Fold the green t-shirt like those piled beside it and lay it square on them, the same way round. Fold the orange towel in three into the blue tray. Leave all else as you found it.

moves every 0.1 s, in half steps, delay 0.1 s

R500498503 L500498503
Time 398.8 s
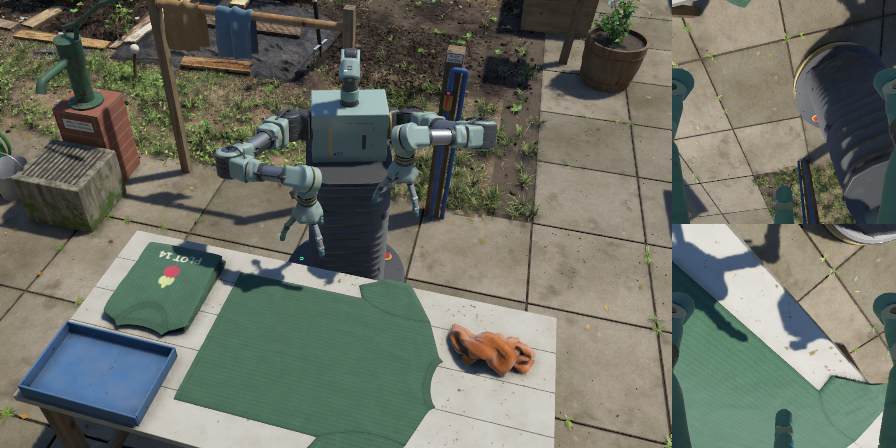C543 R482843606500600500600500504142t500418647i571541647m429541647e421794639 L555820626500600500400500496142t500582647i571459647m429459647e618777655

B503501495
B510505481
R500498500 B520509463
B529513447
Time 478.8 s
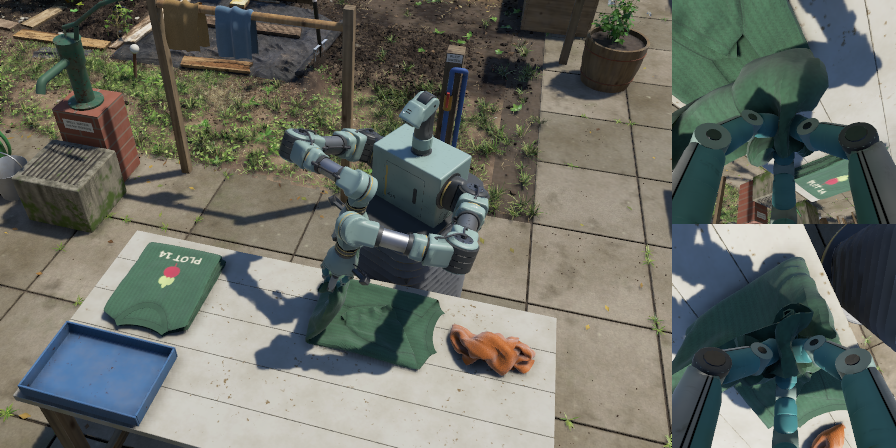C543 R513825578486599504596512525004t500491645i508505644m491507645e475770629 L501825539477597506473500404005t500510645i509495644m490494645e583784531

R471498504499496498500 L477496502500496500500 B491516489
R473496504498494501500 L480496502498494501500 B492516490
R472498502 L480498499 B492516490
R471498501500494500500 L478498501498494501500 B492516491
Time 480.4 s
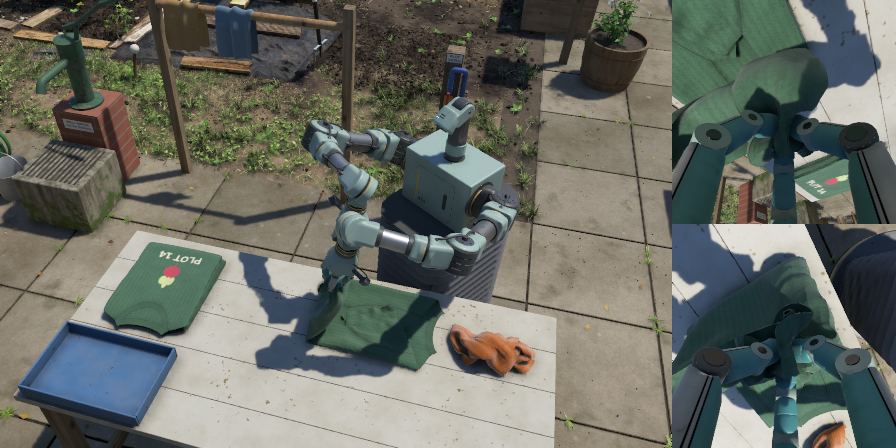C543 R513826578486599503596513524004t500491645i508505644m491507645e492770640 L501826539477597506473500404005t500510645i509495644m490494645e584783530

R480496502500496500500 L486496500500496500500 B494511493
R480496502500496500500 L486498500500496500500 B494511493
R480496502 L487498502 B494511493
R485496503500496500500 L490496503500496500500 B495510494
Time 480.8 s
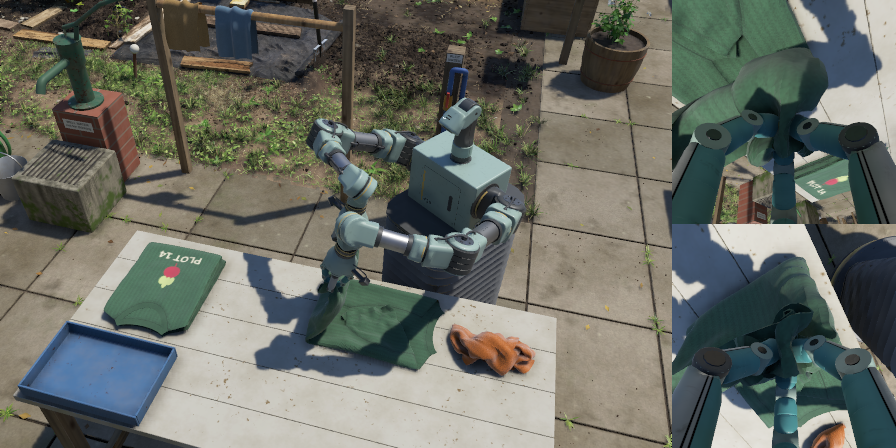C543 R512825578486599504596512525004t500491645i508505644m491507645e496771642 L501826539477597506473500404005t500510645i509495644m490494645e584783530

R484498502 L488496501 B495509494
R484498502 L488498501 B495509495
R484498502500498500500 L488498501498498501500 B496509495
R487498502 L491498501 B496508495
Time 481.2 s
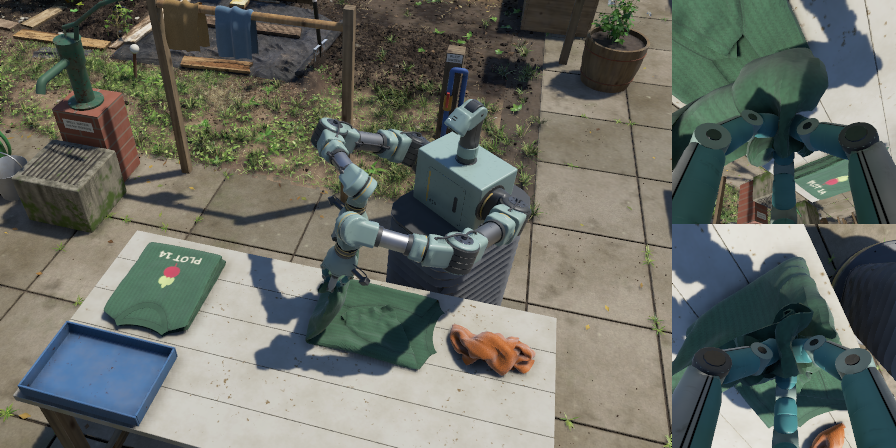C543 R512825578487599504596512525004t500491645i508505644m491507645e499771643 L501825539477597506473500404005t500510645i509495644m490494645e584783530

R488498501500498500500 L493496500500496500500 B496507495
R490498503500498500500 L491498501 B496507496
R491498504 L492496503 B497506496
R491498501498498501500 L494498502 B497506496
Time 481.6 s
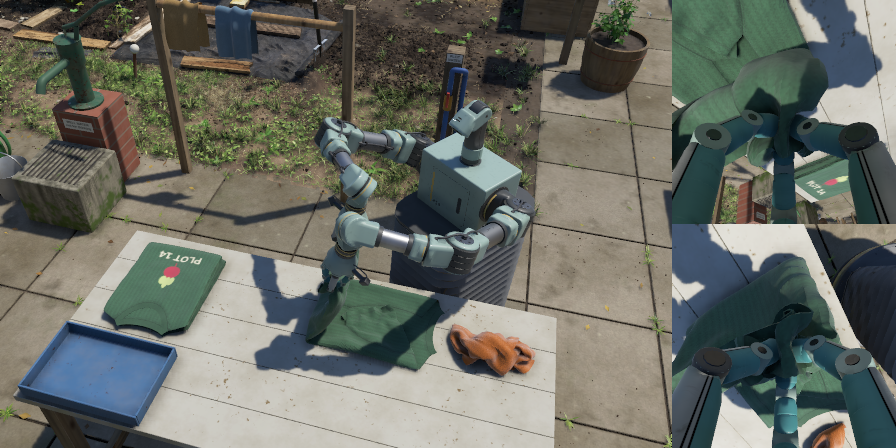C543 R512825578487599504596512525004t500491645i508505644m491507645e502771644 L501825539477597506474500404005t500510645i509495644m490494645e584783531

R491498501498498501500 L496498501498498501500 B497505496
R492498503 L496498501 B497505497
R495496503500498500500 L497496502 B498504498
R495496503 L497496502 B498504498
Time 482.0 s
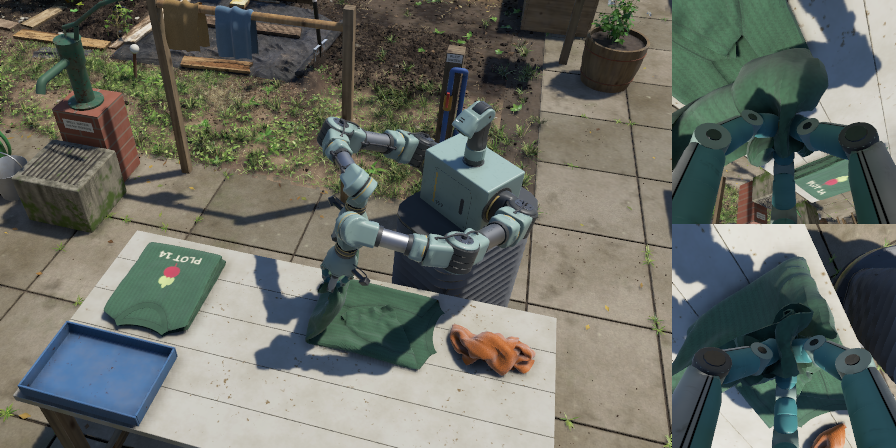C543 R512826578486599503596512525004t500491645i508505644m491507645e504771645 L501826539477597506473500404005t500510645i509495644m490494645e584783531

R496496501
R496498501 L498498501500498500500 B499502498
B499502499
hold
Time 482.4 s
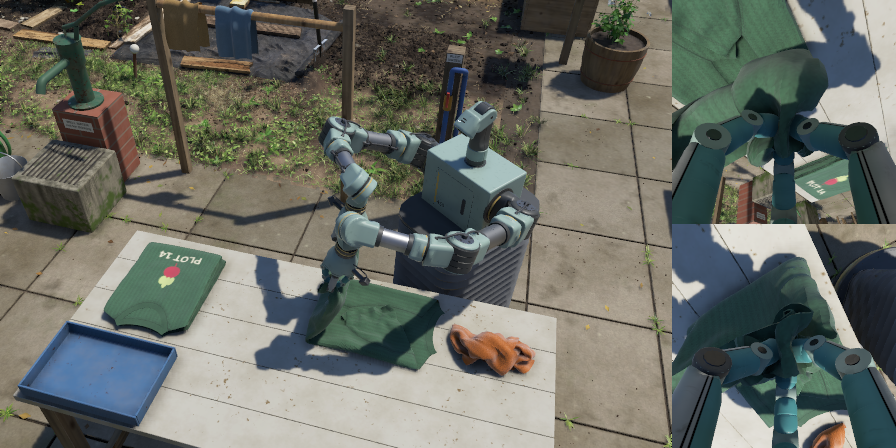C543 R512825578487599504596512525004t500491645i508505644m491507645e505771645 L501825539477597506473500404005t500510645i509495644m490494645e584783531

R501498502500498500500 L501498502
hold
hold
hold
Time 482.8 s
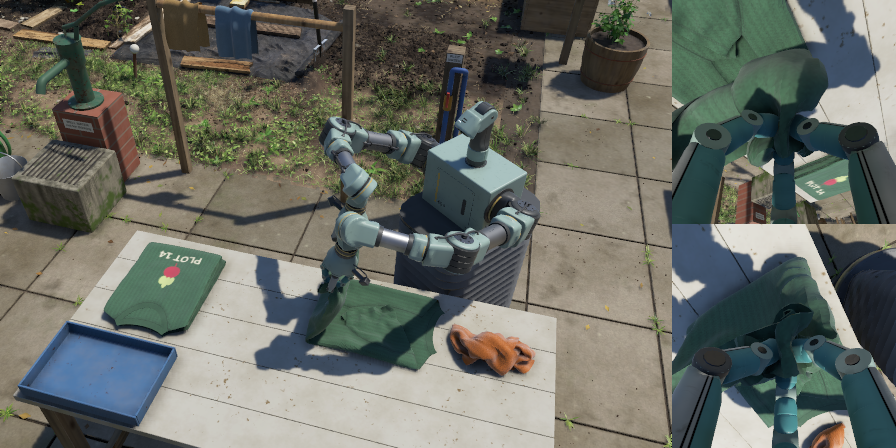C543 R512825578487599503596512525004t500491645i508505644m491507645e505771645 L501825538477597506474500403005t500510645i509495644m490494645e584783531

hold
L504496502
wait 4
R507504500 L508504501
R516510498501500502500 L516510498
R529524496501500504500 L528524495501500502500
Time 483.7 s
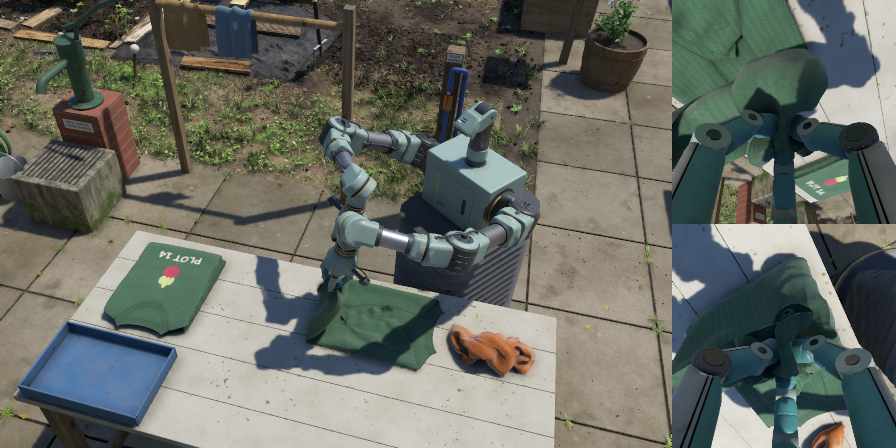C543 R512826578487599503596512525004t500491645i508505644m491507645e505771645 L501826539477597506474500403005t500510645i509495644m490494645e584783531

R541534493502500506500 L540534491502500503500
R551544489502500506500 L551544489
R557550487502500506500 L557550487501500504500
R557552487502500506500 L558552486501500504500
